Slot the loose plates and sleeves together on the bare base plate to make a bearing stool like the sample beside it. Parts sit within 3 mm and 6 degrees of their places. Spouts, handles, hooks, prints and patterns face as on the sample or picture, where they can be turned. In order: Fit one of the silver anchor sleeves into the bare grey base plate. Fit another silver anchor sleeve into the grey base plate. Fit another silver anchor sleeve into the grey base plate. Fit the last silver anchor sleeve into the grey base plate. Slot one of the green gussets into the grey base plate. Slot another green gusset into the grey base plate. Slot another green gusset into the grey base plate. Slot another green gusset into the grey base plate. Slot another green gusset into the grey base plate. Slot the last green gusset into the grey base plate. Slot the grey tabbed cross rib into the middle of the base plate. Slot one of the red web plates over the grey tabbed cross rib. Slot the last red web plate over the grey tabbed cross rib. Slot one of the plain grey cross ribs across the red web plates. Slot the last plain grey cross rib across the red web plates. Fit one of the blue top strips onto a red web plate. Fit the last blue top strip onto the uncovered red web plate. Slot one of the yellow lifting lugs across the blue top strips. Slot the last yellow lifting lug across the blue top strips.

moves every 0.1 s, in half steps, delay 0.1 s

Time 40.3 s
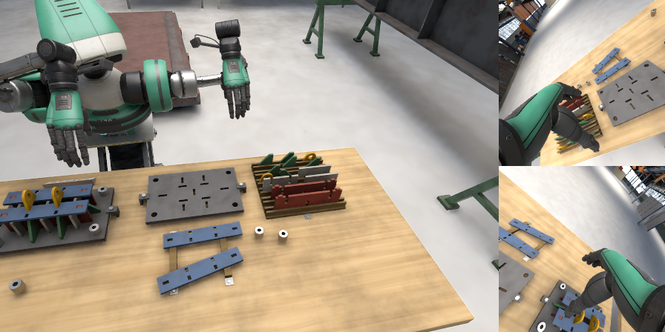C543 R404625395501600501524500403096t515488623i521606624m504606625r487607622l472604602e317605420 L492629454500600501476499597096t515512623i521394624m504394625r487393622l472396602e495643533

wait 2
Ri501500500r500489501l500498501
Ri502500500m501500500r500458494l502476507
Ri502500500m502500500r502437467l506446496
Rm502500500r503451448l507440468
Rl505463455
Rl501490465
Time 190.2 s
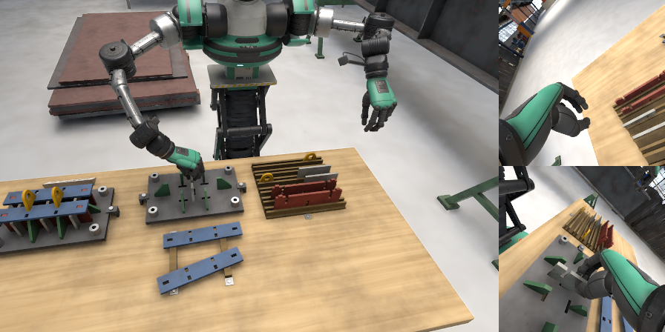C543 R463676422505600502598495519002t514538624i523555625m505554626r490543556l478542551e400610484 L597630435501600501480499598016t515468624i523438625m506438625r490460566l478461560e626593536

R502504504t500523490
R500502502500498498500
hold
hold
hold
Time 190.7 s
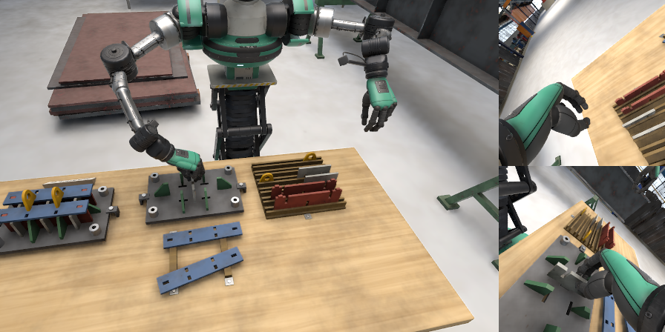C543 R463678422507600503597492521002t514538624i523555625m505554626r490543556l478542551e400611484 L597630435501600501480499598016t515468624i523438625m506438625r490460566l478461560e626593536

hold
hold
R500498502500502498500
R500502502
R498506502
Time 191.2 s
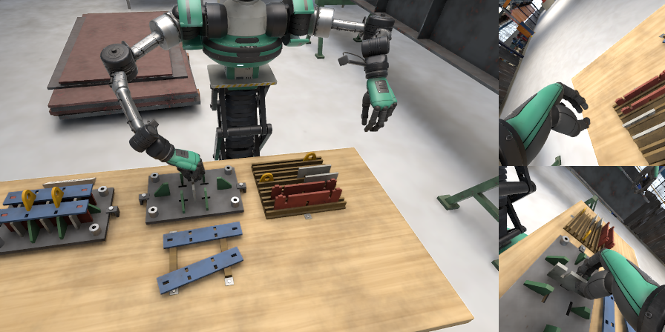C543 R463678422508600503598492520002t514538624i523555625m505554626r490543556l478542551e400611484 L597630435501600501480499598016t515468624i523438625m506438625r490460566l478461560e626593536

R500506502
R500508502
R500508502
R500506500
hold
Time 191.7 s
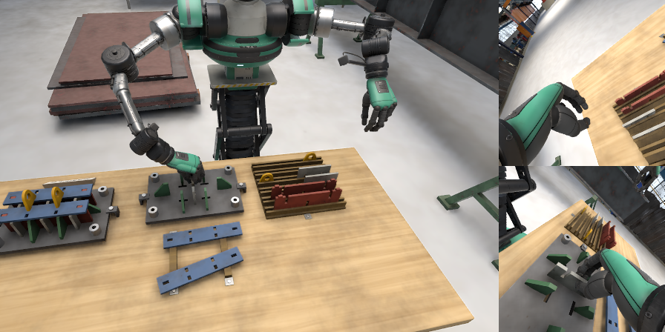C543 R463681422508600503598492520002t514538624i523555625m505554626r490543556l478542551e401612484 L597630435501600501480499598016t515468624i523438625m506438625r490460566l478461560e626593536

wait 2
R500498502t500512496i499494498m500494497
Rt501500500i500499500m500499500
Rt500499500i500501500m500501500
Rt500499500i500502500m500502500
Rt500499500i500502500
Rt500498500i500503500m500503500
R500498500t500495500i500505500m500506500r500499502l500499503
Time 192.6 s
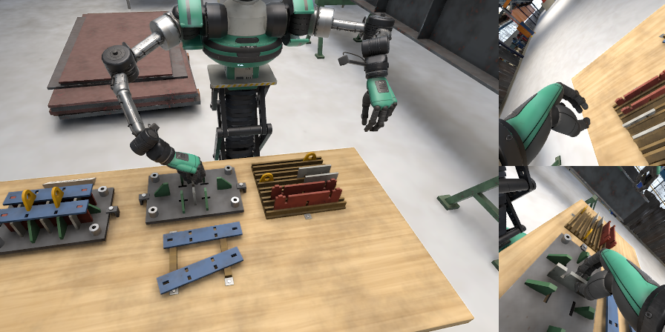C543 R463681422508600503598492520007t514535625i523557626m505557626r490543556l478542551e401613484 L597630435501600501480499598016t515468624i523438625m506438625r490460566l478461560e626593536

Rt501496500r500498506
Rt501498500i501503500m501503499l501498506
Rm501501499l500499503
R502490500r500500502l500500503 L496508496500500502500t500501500i500499500m500499500
R504472500r500500502l500500502 L491522487500500504500
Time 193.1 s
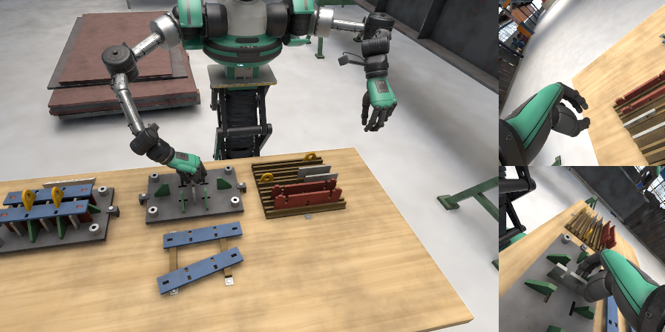C543 R463681422508600503598492520016t514531625i524562626m506562625r490541562l478540556e401613484 L597630435501600501480499598016t515468624i523438625m506438625r490460566l478461560e626593536

R514454497500504500500 L484546477498500506500
R533448492500510500500r500500502l501500501 L476566466497500508500
R543458489502520498500r500500502l501500501 L469582458497500510500
R541476489504530498500 L465590453495500512500e483526461
R541490489506538498500 L463596451495500512500e481530463
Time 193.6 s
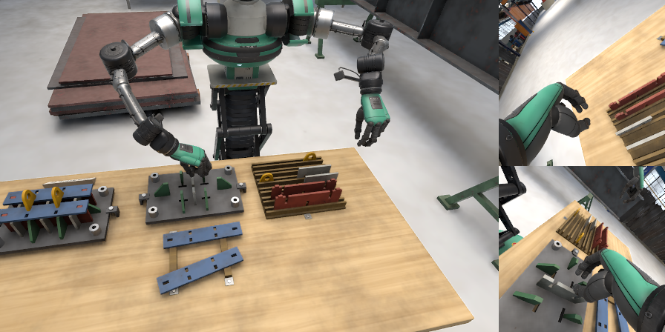C543 R468671421508600503599491514017t514531625i524562626m506563625r490541565l478540558e400610484 L592643428495600500480499598017t515469624i523437625m506437625r490460566l478461560e624597531

R551494489504540498500l500499501 L465594451495500512500e477530458
R561494486504542498500 L467592456495500512500
R565496486504542498500e513492487 L474590464495500510500
R567496485504542498500e517488483 L482576477
R565496484504540496500e519488481 L491554487498500504500
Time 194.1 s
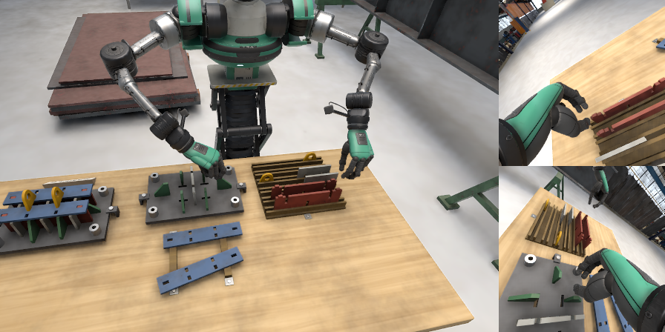C543 R482670418510599505597491479017t514531625i524562626m506563625r490540566l478539560e401609482 L583666417485599497481500598017t515469624i523437625m506437625r490460566l478461560e618605521

R565496486504540496500 L496532496498500502500
R563494486504542498500 L500512500
R567494487504542498500
R565496486506542498500
R565496484506542498500 L502500500
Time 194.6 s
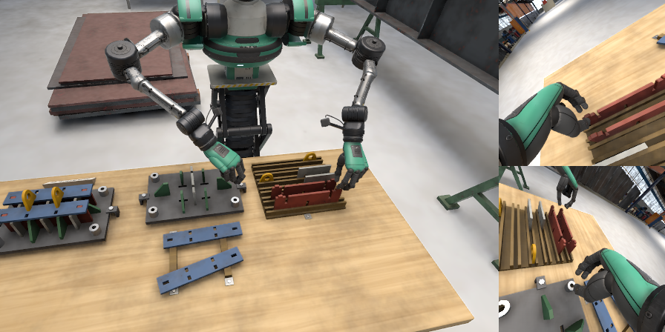C543 R500669414513599505582492443017t514531625i524562626m506563625r490540566l478539560e410605475 L582674416484599496481501598017t515469624i523437625m506437625r490460566l478461560e616609519

R565496484504542498500
R565496484504542498500
R565496486504542498500e558496474
R565496484504542498500
R565496486504542498500
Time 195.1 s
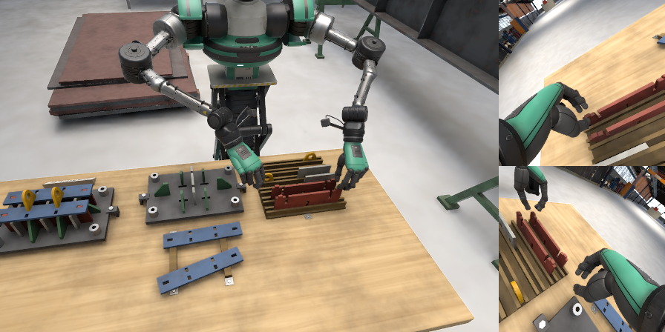C543 R514668410515599504559494420017t514531625i524562626m506563625r490540566l478539560e420605470 L582674415484599496481501598017t515469624i523437625m506437625r490460566l478461560e616609519

R563496486504542498500
R557496488506542498500
R551502489504538498500
R545512491502532498500
R534524494502520498500
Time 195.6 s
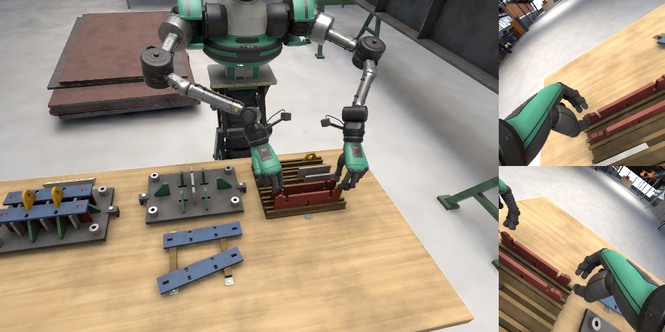C543 R530668407518598503528498404017t514531625i524562626m506563625r490540566l478539560e437606466 L582674415484599496481501598017t515469624i523437625m506437625r490460566l478461560e616608519

R522530496502510500500e534510500
R510526497e522506500
R504514498
hold
hold
